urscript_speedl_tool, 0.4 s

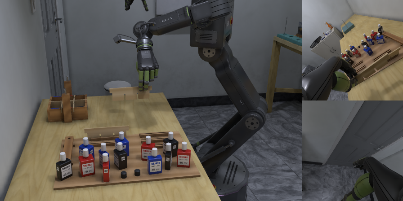R -78 225 1904, 0 100 0, -93 0 36, 96, tips 15 -12 123, 21 106 124, 4 106 125, -13 107 122, -28 104 102. L -32 432 1217, -2 100 -6, -17 6 98, 0, tips 16 -38 124, 24 -53 125, 6 -53 125, -10 -41 58, -21 -41 52. Base. Camera 611, 0 37 93, 100 0 0

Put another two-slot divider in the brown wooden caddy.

speedl(in_tool([0.000, 0.001, 0.000, 0.00, 0.00, 0.00]), a=5) # right
rq_move(0) # right
set_thumb([0.000, 0.000, 0.000]) # right
set_index([0.000, 0.000, 0.000]) # right
set_middle([0.000, 0.000, 0.000]) # right
set_ring([0.000, 0.000, 0.000]) # right
set_little([0.000, 0.000, 0.000]) # right
speedl(in_tool([0.167, 0.161, -0.010, 0.02, 0.03, -0.03]), a=5) # left
rq_move(255) # left
set_thumb([0.000, 0.000, 0.000]) # left
set_index([0.000, 0.000, 0.000]) # left
set_middle([0.000, 0.000, 0.000]) # left
set_ring([0.001, -0.004, -0.001]) # left
set_little([0.000, 0.000, 0.000]) # left
set_base([0.000, 0.000, 0.000])
